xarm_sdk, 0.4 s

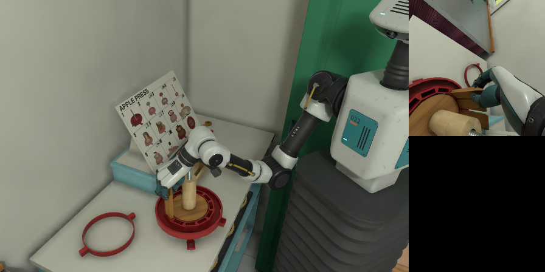R 522 -292 1018, 5 -28 -96, 98 21 -1, 6, tips 15 37 124, 24 59 125, 6 57 125, -10 42 57, -21 38 55. Base. Camera 769 409 1727, -39 -74 -55, -89 45 3
arm.set_servo_cartesian([521.9, -292.1, 1017.6, -179.3, 16.3, 102.2])
arm.set_gripper_position(57)
arm.move_thumb(15.3, 36.5, 124.3)
arm.move_index(23.5, 58.5, 125.0)
arm.move_middle(6.2, 57.5, 125.4)
arm.move_ring(-9.8, 41.6, 56.7)
arm.move_little(-20.6, 38.3, 55.1)
base.move(0.0, 0.0, 0.0)

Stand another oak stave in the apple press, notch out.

arm.set_servo_cartesian([521.5, -291.7, 1008.1, -179.1, 16.0, 102.5])
arm.set_gripper_position(0)
arm.move_thumb(17.3, 59.3, 115.3)
arm.move_index(21.9, 48.8, 121.2)
arm.move_middle(5.1, 45.9, 120.4)
arm.move_ring(-9.9, 41.8, 56.2)
arm.move_little(-20.1, 38.6, 55.7)
